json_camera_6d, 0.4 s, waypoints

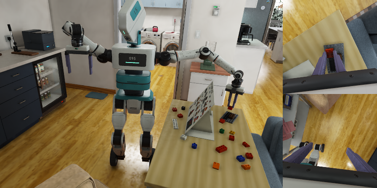R -389 -143 1303, -3 91 41, -100 -6 6, 128. L 713 92 1627, -4 91 41, 79 28 -55, 25. Base. Camera 812, 3 -91 -41
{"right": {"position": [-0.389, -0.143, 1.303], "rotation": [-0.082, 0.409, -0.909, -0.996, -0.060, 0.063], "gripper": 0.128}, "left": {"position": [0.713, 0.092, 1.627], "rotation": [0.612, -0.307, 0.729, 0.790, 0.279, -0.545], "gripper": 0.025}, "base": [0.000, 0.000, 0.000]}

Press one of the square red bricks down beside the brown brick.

{"right": {"position": [-0.389, -0.143, 1.303], "rotation": [-0.082, 0.409, -0.909, -0.996, -0.060, 0.063], "gripper": 0.128}, "left": {"position": [0.734, 0.110, 1.602], "rotation": [0.626, -0.307, 0.717, 0.780, 0.274, -0.563], "gripper": 0.000}, "base": [0.000, 0.000, 0.000]}
